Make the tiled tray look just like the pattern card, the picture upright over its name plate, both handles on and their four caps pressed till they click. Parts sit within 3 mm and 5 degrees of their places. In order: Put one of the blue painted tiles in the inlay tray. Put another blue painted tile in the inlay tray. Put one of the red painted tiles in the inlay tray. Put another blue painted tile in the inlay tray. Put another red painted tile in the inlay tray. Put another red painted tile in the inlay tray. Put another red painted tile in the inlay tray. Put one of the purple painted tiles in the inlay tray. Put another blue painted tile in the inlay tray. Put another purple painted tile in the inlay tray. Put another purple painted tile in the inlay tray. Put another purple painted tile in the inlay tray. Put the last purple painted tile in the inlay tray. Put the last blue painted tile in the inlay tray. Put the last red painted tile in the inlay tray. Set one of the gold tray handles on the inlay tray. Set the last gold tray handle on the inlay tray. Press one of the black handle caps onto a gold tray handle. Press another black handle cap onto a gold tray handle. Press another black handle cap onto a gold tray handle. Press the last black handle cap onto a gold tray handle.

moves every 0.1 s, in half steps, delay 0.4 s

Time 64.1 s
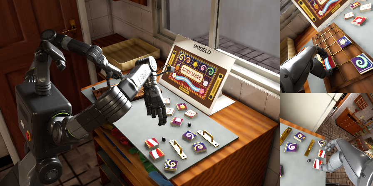C533 R504695498500600500526500403059t515510625i523583625m506583626r490540566l479539559e465643452 L448721610494598484408488464043t516483624i524424625m506425625r490457556l478458551e359662648

L496502493518498494500
L496500498508500498500
hold
L497498499500500500500
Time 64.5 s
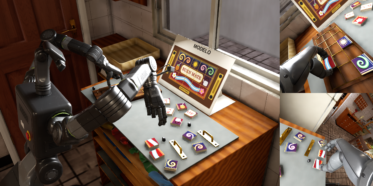C533 R504695498500600500526500403059t515510625i523583625m506583626r490540566l479539559e465643452 L448721610494599485408489463043t516483624i524424625m506424625r490457556l478458551e360662648

L497498499t499487498
L497500499t500493499i500503500m500503499
Lt501500500i500501500m500501500
Lt501501500i500499500m500499500
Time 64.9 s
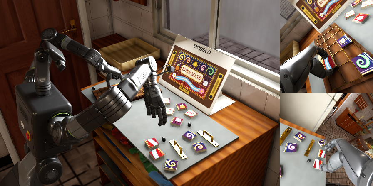C533 R504695497500600500526500403059t515510625i523583625m506583626r490540566l479539559e465643452 L448722610498600495407496462043t517483624i524424625m506425625r490457556l478458551e361660647

Lt500501500i500498500m500498500
Lt500502500i500498500m500497500
Lt500502500i500497500m500497500
Lt499506500i500495500m500495500r500502503l500501503
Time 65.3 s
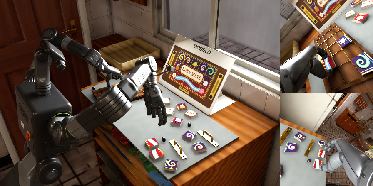C533 R504695498500600500526500403059t515510625i523583625m506583626r490540566l479539559e465643452 L448722610498600495408496462044t516483624i524424625m506424625r490457556l478458551e361660647

Lt499504500r500503504
Lt499503500m500497500r500500505l501502506
Lr500501503l500501504
Li500499500r500500502l500500503
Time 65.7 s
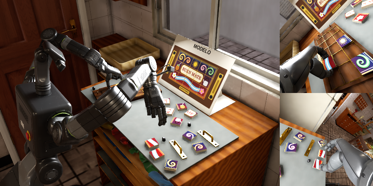C533 R504695498500600500526500403059t515510625i523583625m506583626r490540566l479539559e465643452 L448722610498600495408496462050t517486625i524421625m506421625r490457556l478458551e361660647

Lt499500500r500500502l500500502
L500494500r500500502
L500490500r500500502
L497490499r500500502l501500501
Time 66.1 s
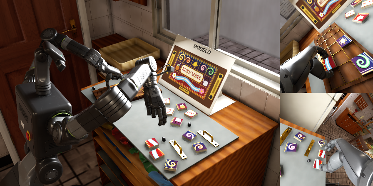C533 R504695498500600500526500403059t515510625i523583625m506583626r490540566l479539559e465643452 L448722610498600495408496462058t516490625i524417625m506417625r490459561l478460556e361660647

Lr500500502e498492497
hold
Ll500501501
hold
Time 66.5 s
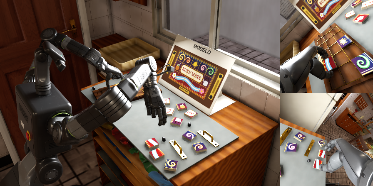C533 R504695498500600500526500403059t515510625i523583625m506583626r490540566l479539559e465643452 L448721610498600495408496462058t515490625i524417625m506417625r490459563l478460558e361660647

R500500500t500498500i500503500m500503500 L498496501
R514506496 L491480508500498500500r500500501
R532516490e518522499 L478464518
R555530483e530538496 L456452536502494499500
R576540478e542554496 L437450554502490499500
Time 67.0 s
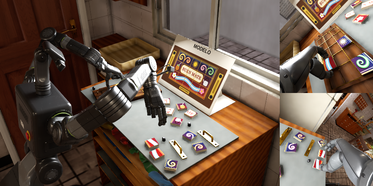C533 R504695498500600500526500403059t515510625i523583625m506583626r490540566l479539559e465642452 L448721610498600495408496462058t515490625i524417625m506417625r490459565l478461559e361659647

R591548474e544558499 L421452570502486499500
R599556471502502499500e544558507 L409456582502484499500
R597558472e536548513 L402460586503484501500
R592554475 L401460587503486501500e400568504
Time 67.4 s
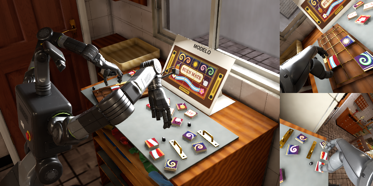C533 R511699496500600500526500403063t515508625i523586625m506586626r490540566l479539559e468647451 L444715613498600495408496460058t515490625i524417625m506417625r490459566l478461560e354659647

R582554477 L400460590504484500500e409578500
R567550483 L403462588504484500500e422574495
R544544488e521536511 L408464580503484501500e439564492
R525534492e515532502 L417466572503486501500e454552490
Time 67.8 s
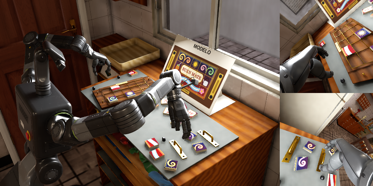C533 R530709491499600500525501403063t515508625i523586625m506586626r490540566l479539559e477657453 L427706629500600497413498451058t515490625i524417625m506417625r490459566l478461560e332666649

R510518494 L439474555504490502500
L457482537502494503500
R498498501 L478490518501498502500
hold
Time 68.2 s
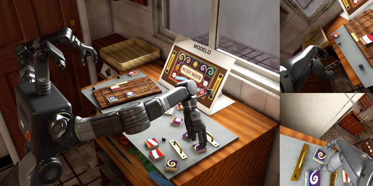C533 R544720487499600500525500403063t515508625i523586625m506586626r490540566l479539559e482664457 L407699647501600499419500442058t515490625i524417625m506417625r490459566l478461560e315681648

hold
hold
R499498498
hold
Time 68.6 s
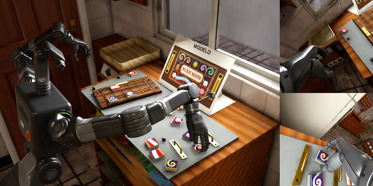C533 R546723486500600500525500403063t515508625i523586625m506586626r490540566l479539559e482666457 L398695655500600500422500438058t515490625i524417625m506417625r490459566l478461560e311686647

R499498498
R501498497
hold
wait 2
R497514499t500505500i500494500m500494500
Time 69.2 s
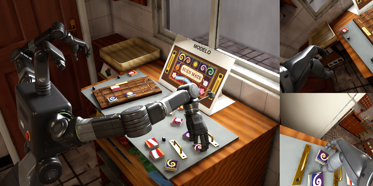C533 R546723487500600500525500403063t515508625i523586625m506586626r490540566l479539559e482666457 L398695655500600500422500438058t515490625i524417625m506417625r490459566l478461560e311686647

R496526498498498501500t500511500i500489500m500489500
R496522498t500503500i500499500m500499500
Rt500508499i500497500m500497499r500500499l500500499
Rt500502500i500496500m500495500r500500501l500500501
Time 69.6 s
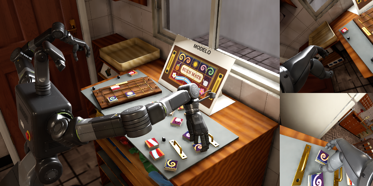C533 R546723486500600500525500403063t515508625i523586625m506586626r490540566l479539559e482666457 L398695655500600500422500438058t515490625i524417625m506417625r490459566l478461560e311686647

Rt500504500i500495500m500495500
Rt500499500i500499500m501500500r500500501l500500501
R499498498t501506499i500500499m500500499r500500499l501500499
Rt501511499i500497500m500497499r500500497l501500497
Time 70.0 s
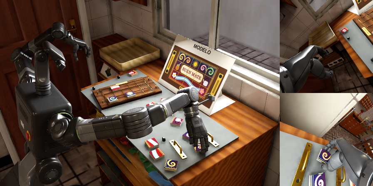C533 R546727486499600500526500403051t515515624i523581625m506581626r490540565l479539559e483667457 L398695655500600500422500438058t515490625i524417625m506417625r490459566l478461560e311686647

R499494498t501514498i500495499m499494498
R498478501502502499500t500512498i499494499r500500497l501500497
R493458509502508499500t500512498i499492499m500492499r500500497l501500497
R481440527501522497500
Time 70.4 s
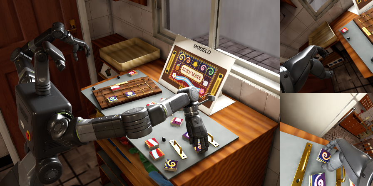C533 R546727486500600500526500403046t515517624i524578625m507578625r490540566l479539560e483667457 L398695655500600500422500438058t515490625i524417625m506417625r490459566l478461560e311686647

R468434547501538495500r500500497l500500498
R454448572507556489500r500500497l500500498
R443468585513568483500
R439486592517574485500t501513498r500501498l500501498e503484556
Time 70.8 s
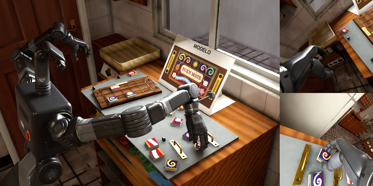C533 R546723487500600500524500403044t515519624i523577625m506577625r490540562l479539556e483666457 L398695655500600500422500438058t515490625i524417625m506417625r490459566l478461560e311686647

R438494595520578490500e502484557
R436498599522580498500e503492556
R436500599524580505500r500501499l500501499e505502548
R437500601523580507500e505508539
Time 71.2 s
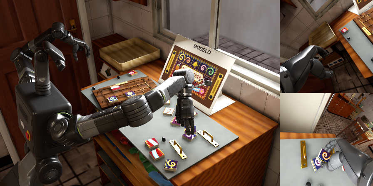C533 R536713503510599505482506402044t515518624i523577625m507577626r490539559l479539553e483662467 L398695656500600500422500438058t515490625i524417625m506417625r490459566l478461560e311686647

R439498597523578507500e502502527
R437500598523578507500r499501499l500501499
R436500599524580509500
R437500601524580509500
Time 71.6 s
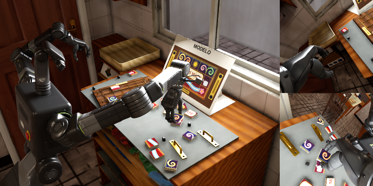C533 R524712523516598511433519428044t515518624i523577625m507577626r490541557l478541552e484660478 L398695656500600500422500438058t515490625i524417625m506417625r490459566l478461560e311686647

R438498600523582507500r500502499
R438498600523582507500e492484491
R438498600521580508500
R438498600518580510500
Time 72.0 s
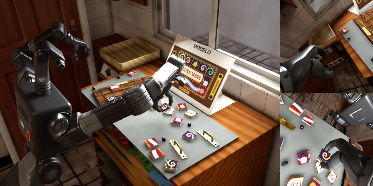C533 R511712544519597516405523477044t515518624i523577625m507577626r490542556l478542551e484660482 L398695656500600500422500438058t515490625i524417625m506417625r490459566l478461560e311686647

R438498602513582511500
R439498601505580513500
R441500600496578516500
R448506592492572514500
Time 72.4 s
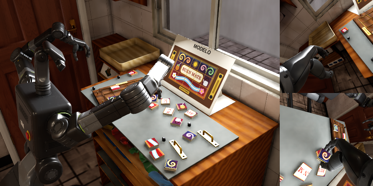C533 R501713562524596516406519528044t515518624i523577625m507577626r490543556l478542551e483658481 L398695656500600500422500438058t515490625i524417625m506417625r490459566l478461560e311686647

R457512579492562510500e462470581
R468518556496544505500e470482560
R482522532498528501500e480490537
R493516511
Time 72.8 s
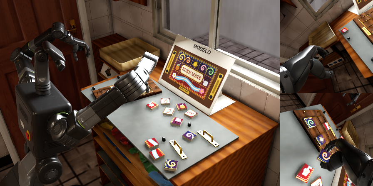C533 R487713585520598502439510578044t515518624i523577625m507577626r490543556l478542551e478650491 L398695656500600500422500438058t515490625i524417625m506417625r490459566l478461560e311686647

R498504501502504499500
hold
hold
hold
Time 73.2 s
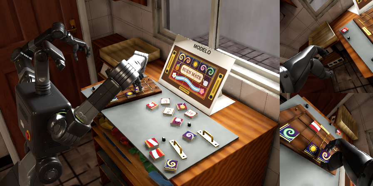C533 R481717595516598493463513592044t515518624i523577625m507577626r490543556l478542551e471646503 L398695656500600500422500438058t515490625i524417625m506417625r490459566l478461560e311686647

R499506498
R500514496501500497500
R500516496
R501510497
R499506498
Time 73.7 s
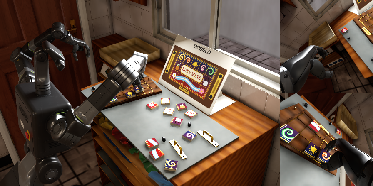C533 R481717596516598494463512592044t515518624i523577625m507577626r490543556l478542551e471645504 L398695656500600500422500438058t515490625i524417625m506417625r490459566l478461560e311686647

R497502499
R496498500
R496498500501500502500
R501500497505500513500
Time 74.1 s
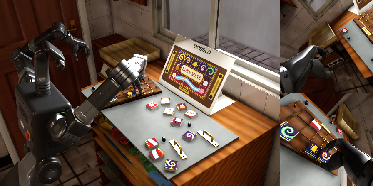C533 R481720596517598494464512592044t515518624i523577625m507577626r490543556l478542551e471646504 L398695656500600500422500438058t515490625i524417625m506417625r490459566l478461560e311686647

R504502495509498523500
R506504494507498519500
R503500498502500508500
hold
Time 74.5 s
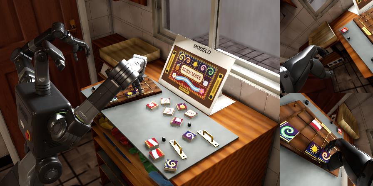C533 R480721596517598494463512592044t515518624i523576625m507577626r490543556l478542551e471646505 L398695656500600500422500438058t515490625i524417625m506417625r490459566l478461560e311686647

hold
hold
Rt500507499i500497500m500497499
Rt500499500i500499500m500499500
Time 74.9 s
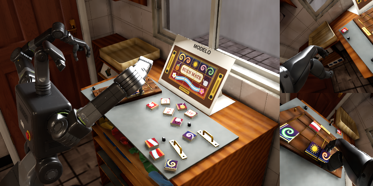C533 R481722596506600498462504592044t515518624i523576625m507576626r490543556l478542551e476652502 L398695656500600500422500438058t515490625i524417625m506417625r490459566l478461560e311686647

Ri500501500m500501500
Rt500499500i500502500m500502500
R500500496t500499500i500503500m500503500
Rt500498500i500503500m500503500
Rt500494500i500505500m500506500r500498504l500499503
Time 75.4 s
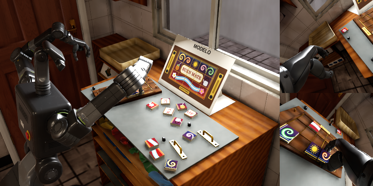C533 R481722596506600498462505592045t515517624i524576625m507577626r490543556l478542551e476652502 L398695656500600500422500438058t515490625i524417625m506417625r490459566l478461560e311686647

Rm500504500
Rt500497500r500498507l501498506
Rr500500504l500499504
R499496498r500500504l500500503
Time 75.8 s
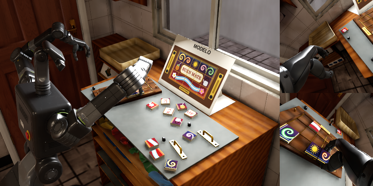C533 R481722596506600498462505592050t515515625i524579625m507579626r490543556l478542551e476652502 L398695656500600500422500438058t515490625i524417625m506417625r490459566l478461560e311686647

R499494498r500500502l500500502
R499492498r500500502
R501492497r500500502
R500492496l501500501
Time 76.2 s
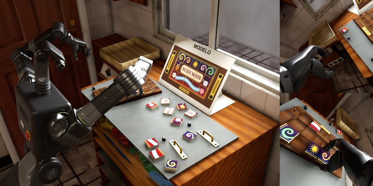C533 R481722596506600498462505592058t515510625i524583625m507583626r490541562l478540556e476652502 L398695656500600500422500438058t515490625i524417625m506417625r490459566l478461560e311686647

Rr500499501
hold
R499498498l500499501
hold
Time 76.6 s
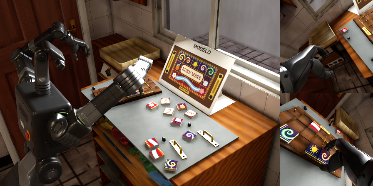C533 R481721596506600498462505592058t515510625i524583625m507583626r490541565l478540558e476651502 L398695656500600500422500438058t515490625i524417625m506417625r490459566l478461560e311686647

R501496497500498500500
R501480490500490500500
R503466482502480499500
R507460465505462497500
R509466453506444494500
R513476443508430490500
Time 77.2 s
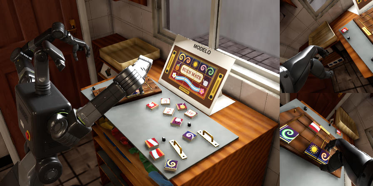C533 R481721596506600497462505592058t515510625i524583625m507583626r490540566l478539560e476651502 L398695656500600500422500438058t515490625i524417625m506417625r490459566l478461560e311686647

R511482440511422487500
R512486437509418483500
R512486435504418484500
R513486436498418485500
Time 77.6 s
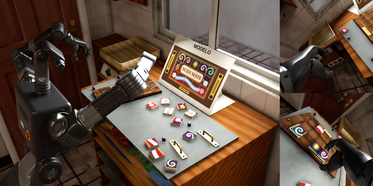C533 R482714590509600502440504580058t515510625i524583625m507583626r490540566l478539560e479654497 L398695656500600500422500438058t515490625i524417625m506417625r490459566l478461560e311686647

R513486436492418486500
R513486439487420487500e493492523
R513488439486418488500 L501498495
R513486439487418489500 L508498479
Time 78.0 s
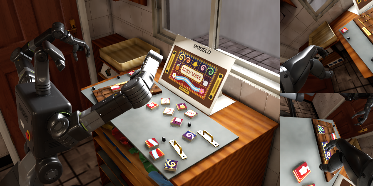C533 R485711580514598513410507543058t515510625i524583625m507583626r490540566l478539560e483660492 L398695656500600500422500438058t515490625i524417625m506417625r490459566l478461560e311686647

R513486439486418488500 L518498456
R514486438486420488500e489480502 L532500429500502500500
R514486438484420489500e479462496 L542502407500504500500
R513486439484420489500e473452490 L549504391500504500500
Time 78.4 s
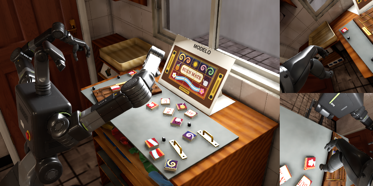C533 R488709566515597517404518480058t515510625i524583625m507583626r490540566l478539560e483659494 L398695656500600500422500438058t515490625i524417625m506417625r490459566l478461560e311686647

R513486439483418487500e468446482 L555506381500504500500
R514486438484420489500e473454470 L556506378500506500500
R513486436484420489500e480466458 L556506376500506500500
R513486439484420489500e478466451 L556506378500506500500e600416485
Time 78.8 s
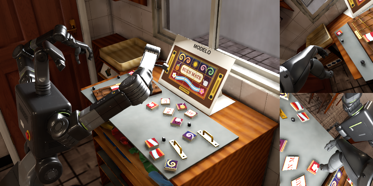C533 R491706554512598516431520430058t515510625i524583625m507583626r490540566l478539560e481655493 L404696643500600500421500439058t515490625i524417625m506417625r490459566l478461560e316681648

R513486439484418489500e479470441 L557504377e609414472
R513484439484420489500e486484429 L556504378499504498500e616418461
R513486439485420490500e493500418 L556504378499506498500e618426448
R514486441485420490500 L556506378e619434438
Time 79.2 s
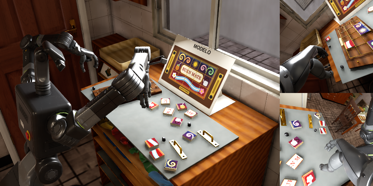C533 R494704542512598513482515403058t515510625i524583625m507583626r490540566l478539560e476647487 L415698619500600501419500441058t515490625i524417625m506417625r490459566l478461560e332666649

R511488440483420491500e496528400 L556506378498504501500e619444427
R511486440483422491500 L557506380498506501500e611454417
R511486440484420493500 L557506380499506498500
R512486442483418499500e492578381 L554506379499506498500
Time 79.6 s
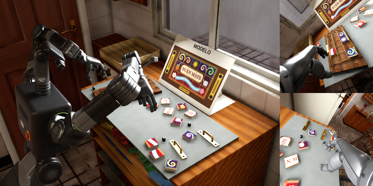C533 R497701530513599510539504408058t515510625i524583625m507583626r490540566l478539560e473643473 L427699595500600501417501444058t515490625i524417625m506417625r490459566l478461560e355649642

R512486442484418505500e493602387 L552504380
R515486442483420510500e492616397 L549504391499504498500
R513486443485420514500e483608417 L543504404499504498500
R510488447489424513500e475596431 L531504430499504498500
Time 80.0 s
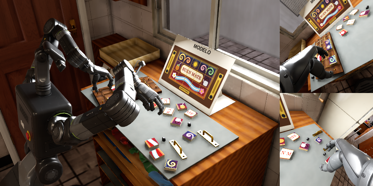C533 R500699518514599506582492444058t515510625i524583625m507583626r490540566l478539560e471650450 L439701570500600500415500447058t515490625i524417625m506417625r490459566l478461560e379639625

R508486455494432510500e474580445 L518502456
R507488465497448507500 L507498480
R505492476498466501500 L501498495
R500496488500482500500 L498498501
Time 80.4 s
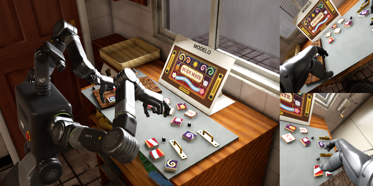C533 R503697505505600502600495498058t515510625i524583625m507583626r490540566l478539560e469672430 L450702547500600501414500449058t515490625i524417625m506417625r490459566l478461560e395636605

hold
hold
hold
hold
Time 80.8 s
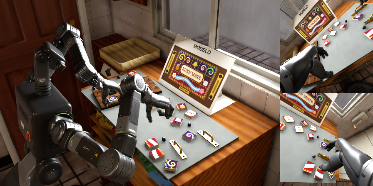C533 R504695498500600500594500533058t515510625i524583625m507583626r490540566l478539560e465684422 L452702541500600500413500450058t515490625i524417625m506417625r490459566l478461560e398636599

hold
R495498503 L497498502
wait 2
R498496501 L497498502
hold
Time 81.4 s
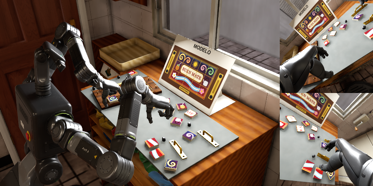C533 R504695497500600500593500538058t515510625i524583625m507583626r490540566l478539560e464685421 L453703541500600500413500450058t515490625i524417625m506417625r490459566l478461560e399636599

hold
B500498500
B501492500
B501482500
B502472500
B503464500
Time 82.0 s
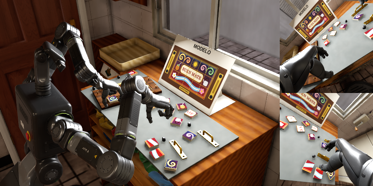C533 R504695497500600500592500538058t515510625i524583625m507583626r490540566l478539560e464684421 L452703541500600500413500450058t515490625i524417625m506417625r490459566l478461560e398636600

B504456500
L500498500 B504450499
B504444499
B504442499
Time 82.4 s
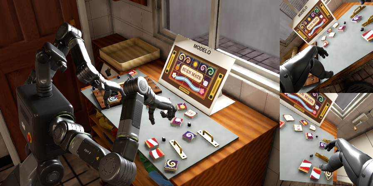C533 R508695493500600500593500538058t515510625i524583625m507583626r490540566l478539560e468685416 L456702537500600500413500450058t515490625i524417625m506417625r490459566l478461560e402636594

B505439500
B505440500
B505440500
B504443499
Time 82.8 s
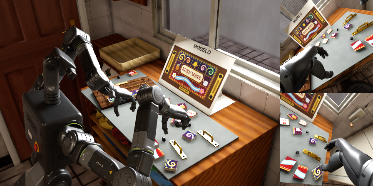C533 R521695476500600500593500538058t515510625i524583625m507583626r490540566l478539560e480685400 L469702520500600500413500450058t515490625i524417625m506417625r490459566l478461560e415636579

B504449499
B504453500
B503461500
B502469500
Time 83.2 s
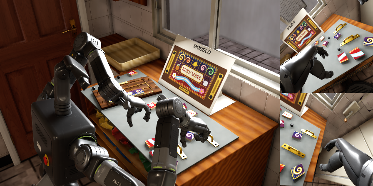C533 R536695457500600500593500538058t515510625i524583625m507583626r490540566l478539560e496684380 L484702501500600500413500450058t515490625i524417625m506417625r490459566l478461560e430636559

B502478500
B501487500
hold
hold
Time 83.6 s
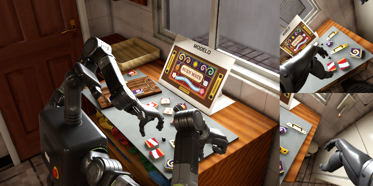C533 R548695441500600500593500538058t515510625i524583625m507583626r490540566l478539560e508684365 L497702485500600500413500450058t515490625i524417625m506417625r490459566l478461560e442636544

hold
hold
hold
hold
